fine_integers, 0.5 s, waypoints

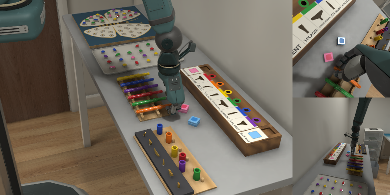R 502 -133 39, -3 59 -81, 10 -80 -59, 16, tips 15 32 124, 21 62 125, 4 62 125. Base. Camera 211 -1149 747, 17 82 -55, 98 -21 -1
50213,-13290,3939,-25061,-1335,40,1564,1513,3169,12432,2109,6245,12535,414,6221,12517,0,0,0

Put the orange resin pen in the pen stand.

50069,-12728,2788,-25060,-1395,77,1582,1507,3099,12456,2108,6217,12554,415,6195,12565,0,0,0
